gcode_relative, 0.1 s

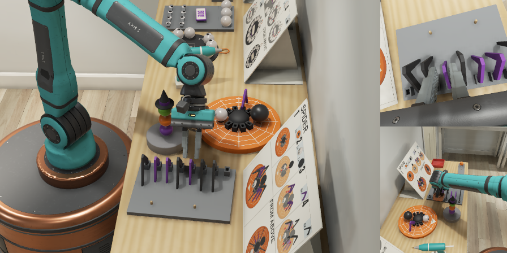R 570 -367 897, 2 -55 -83, -100 -3 0, 20. Camera 798 -1572 2042, -14 75 -65, 99 16 -3

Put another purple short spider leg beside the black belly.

G91 G1 X0.2 Y-1.7 Z-5.5 A0.0 B0.0 C-0.3 S20.0
